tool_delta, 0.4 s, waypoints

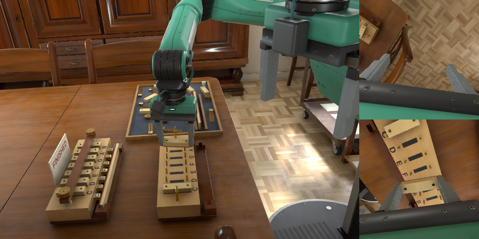R -34 449 706, 0 100 0, -99 0 16, 67. L 144 188 362, 0 100 0, 48 0 -87, 110. Base. Camera 576, -3 48 88, 100 6 0

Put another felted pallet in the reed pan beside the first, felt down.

R569491522500501480490 L500500500 B500499500
